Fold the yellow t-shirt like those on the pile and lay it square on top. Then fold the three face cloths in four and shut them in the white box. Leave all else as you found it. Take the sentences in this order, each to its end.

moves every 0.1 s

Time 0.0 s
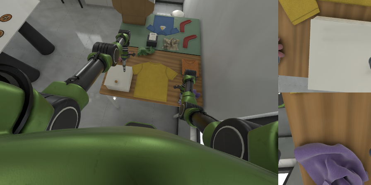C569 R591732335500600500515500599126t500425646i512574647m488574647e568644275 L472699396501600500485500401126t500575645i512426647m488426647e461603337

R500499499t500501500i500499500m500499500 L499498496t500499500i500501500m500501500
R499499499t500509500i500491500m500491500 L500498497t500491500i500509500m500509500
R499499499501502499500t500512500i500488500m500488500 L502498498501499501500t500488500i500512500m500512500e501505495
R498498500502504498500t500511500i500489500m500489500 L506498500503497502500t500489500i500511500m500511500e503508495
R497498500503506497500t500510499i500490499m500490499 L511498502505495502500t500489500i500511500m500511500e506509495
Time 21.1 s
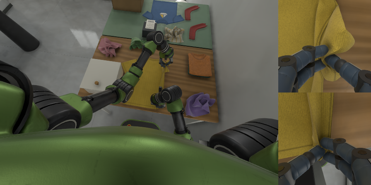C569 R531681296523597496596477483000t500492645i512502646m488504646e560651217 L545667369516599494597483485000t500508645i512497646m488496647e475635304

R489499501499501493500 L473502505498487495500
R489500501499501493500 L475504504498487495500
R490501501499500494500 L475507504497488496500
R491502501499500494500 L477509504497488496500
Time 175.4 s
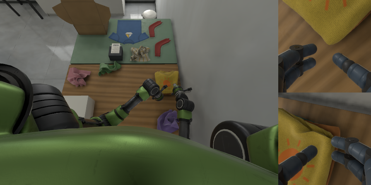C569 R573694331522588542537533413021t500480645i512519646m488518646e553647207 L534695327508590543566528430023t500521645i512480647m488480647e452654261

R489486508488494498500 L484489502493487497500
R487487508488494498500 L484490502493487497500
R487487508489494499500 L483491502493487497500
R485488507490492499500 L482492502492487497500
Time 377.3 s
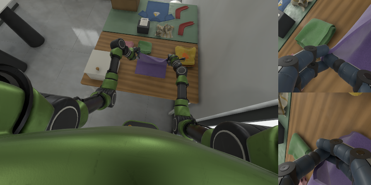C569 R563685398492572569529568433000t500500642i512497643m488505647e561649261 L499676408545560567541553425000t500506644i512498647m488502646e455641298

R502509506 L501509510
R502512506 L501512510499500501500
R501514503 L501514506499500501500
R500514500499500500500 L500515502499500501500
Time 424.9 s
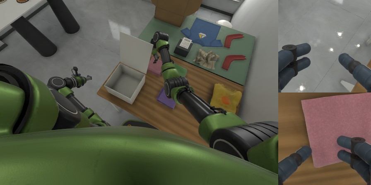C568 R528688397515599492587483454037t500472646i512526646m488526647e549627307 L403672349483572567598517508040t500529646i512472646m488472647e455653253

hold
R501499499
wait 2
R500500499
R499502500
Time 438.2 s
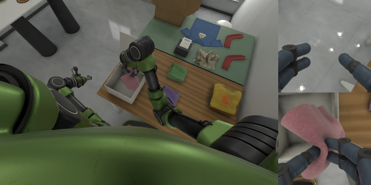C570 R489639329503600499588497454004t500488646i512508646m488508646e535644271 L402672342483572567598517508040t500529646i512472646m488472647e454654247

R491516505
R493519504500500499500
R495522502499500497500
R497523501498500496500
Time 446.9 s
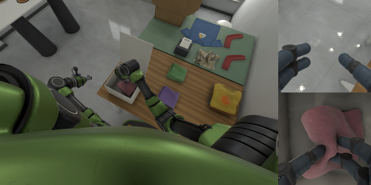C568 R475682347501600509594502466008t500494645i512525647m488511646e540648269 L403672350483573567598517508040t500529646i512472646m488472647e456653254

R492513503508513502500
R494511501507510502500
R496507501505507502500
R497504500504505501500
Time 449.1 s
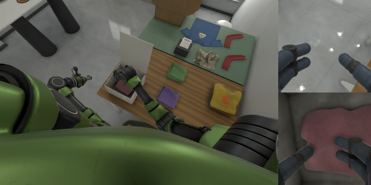C568 R472686348501598517589507454030t500476645i512523647m488523647e541649265 L403672350483572567598517508040t500529646i512472646m488472647e455653254

R499501499
hold
hold
hold
R501496498499500500500t500496500i500504500m500503500
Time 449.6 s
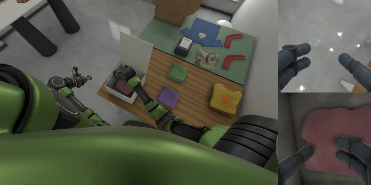C568 R471687348501598517589507454030t500476645i512523647m488523647e541649265 L403672350483572567598517508040t500529646i512472646m488472647e455653254

R502492498
R504483497498500501500
R508476495497500502500
R513467494495500503500
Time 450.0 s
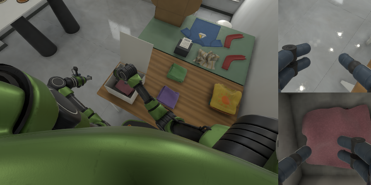C568 R473681347500599514589507454037t500472645i512526647m488526647e541649266 L403672350483572567598517508040t500529646i512472646m488472647e456653254

R520461492495500502500
R526459491494500501500
R531461490495500501500
R535466489495500501500
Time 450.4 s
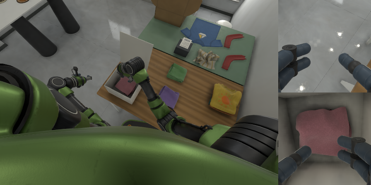C568 R482667344497600508588506454037t500472645i512527647m488526647e542649267 L403672350483572567598517508040t500529646i512472646m488472647e455653254

R537471487495500500500
R536477487495500500500
R531483488496500500500
R523490491497500500500
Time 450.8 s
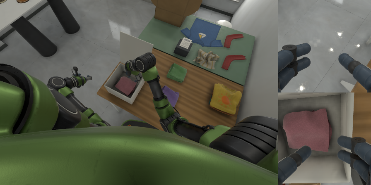C570 R492660333497600503588505454037t500472645i512527647m488526647e545651259 L402672343483572567598517508040t500529646i512472646m488472647e454654247

R516494494
R508497496
R504498498
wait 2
R499500500t500504500i500495500m500495500
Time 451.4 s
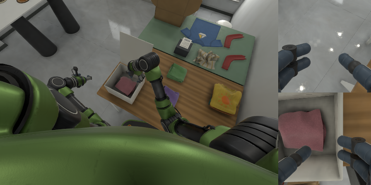C570 R495659332497600502588504454037t500472645i512527647m488526647e546651258 L402672343483572567598517508040t500529646i512472646m488472647e454654247

R496501500m500494500
R491502501500500501500t500504500i500495500
R487504501501500502500t500504500i500495500m500494500
R482507502501500503500t500504500i500495500m500494500
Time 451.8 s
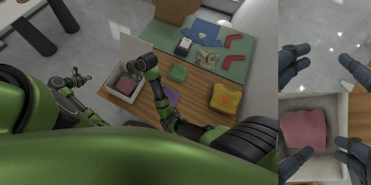C570 R492660333496600502588505454027t500476645i512521647m488520647e545651259 L402672343483572567598517508040t500529646i512472646m488472647e454654247

R478510503502500504500t500504500i500495500m500494500
R476511503502500504500t500504501i500494500m500494500
R477512503502500504500t500504501i500494500m500494500
R478513503502500504500t500505500i500494500m500494500
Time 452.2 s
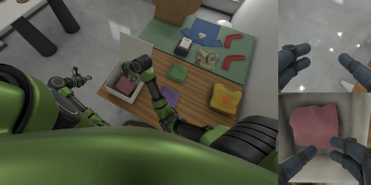C570 R484664334492600504588509454016t500481646i512515647m488513647e544650258 L402672343483572567598517508040t500529646i512472646m488472647e454654247

R479515503502500504500t500506500i500494500m500494500
R480517503502500504500t500506500i500494500m500494500
R481518503502500503500t500506500i500494500m500494500
R482520503502500503500t500506500i500494500
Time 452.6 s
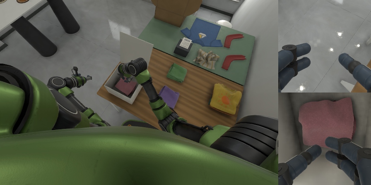C570 R476670336488599506588514454003t500488646i512508647m488507647e543650258 L402672343483572567598517508040t500529646i512472646m488472647e454654247

R483522503502500503500t500506500
R484523502502500503500t500504499i500497499m500497499
R485524502502500503500t500513494i500489495m500490495
R486524502502500503500t500517491i500486493m500486493
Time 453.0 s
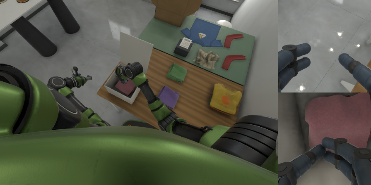C568 R471677344485599508587517454000t500494645i512504646m488503646e543650264 L403672350483572567598517508040t500529646i512472646m488472647e455653254

R486524502t500523485i500481489m500481489
R487524502501500502500t500516491i500487493m500487493
R487524502t500509495i500492496m500492496
R490525502501500502500t500502499i500497499m500498499
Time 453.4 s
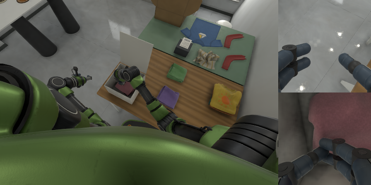C570 R465687338483598509587519454000t500497643i512501645m488501645e541650257 L402672343483572567598517508040t500529646i512472646m488472647e454654247

R493525501t500497501i500502501m500502501
R497523500t500509495i500493496m500491496
R499519499t500520487i500484491m500481490
R500513499t500526482i500478487m500476486
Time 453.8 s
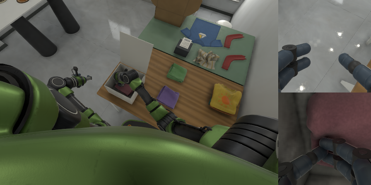C568 R464694346482598509587521455000t500497643i512501645m488500645e542650264 L403672350483572567598517508040t500529646i512472646m488472647e455653254

R500509500
Rt500523485
Rm500481488
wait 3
R500501498
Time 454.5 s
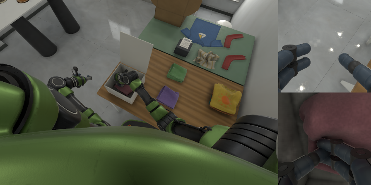C570 R463697339482598510587521455000t500500641i512498644m488497644e541650257 L402672343483572567598517508040t500529646i512472646m488472647e454654247

R500501497
R499502495500499500500
R498501494500498500500
R498501493
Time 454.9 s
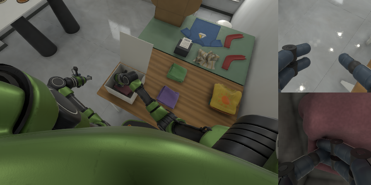C570 R462698338481598510587521456000t500500641i512498643m488497644e541650257 L402672343483572567598517508040t500529646i512472646m488472647e454654247

R497501492501497500500
R497501492
R497500491501497499500
R498500492500497499500
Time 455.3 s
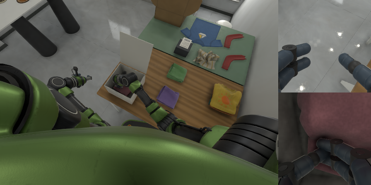C570 R461698335482598510589521459000t500500641i512498643m488497644e541651256 L402672343483572567598517508040t500529646i512472646m488472647e454654247

R498500492
R497500492500498500500
R497500491500497500500
R497500491
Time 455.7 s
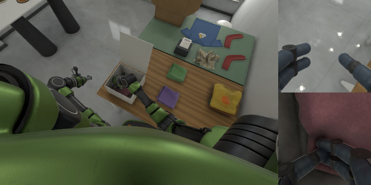C570 R460698333482598510590521462000t500500641i512498643m488497644e541651255 L402672343483572567598517508040t500529646i512472646m488472647e454654247

R497500492500498500500
R498500494501498500500
R499500496
R499500497
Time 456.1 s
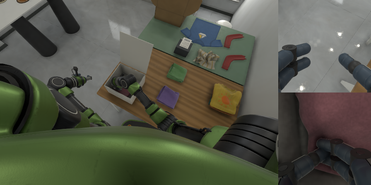C570 R459698331482598510591521464000t500500641i512498643m488497644e542651254 L402672343483572567598517508040t500529646i512472646m488472647e454654247

hold
hold
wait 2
R501497499t500520487i500484490m500483489
R501493499t500507495i500497496m500496496
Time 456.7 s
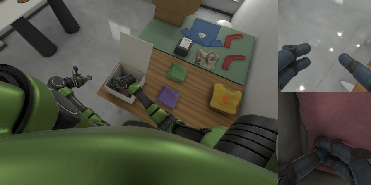C570 R459697331482598510591521464000t500500641i512498644m488497644e542651254 L402672343483572567598517508040t500529646i512472646m488472647e454654247

R503485499500501500500t500485503i500517502m500517502
R505477499t500475504i500525503m500527503
R510468500499502499500t500474505i500521503
R515463502498503498500i500518502m500519502
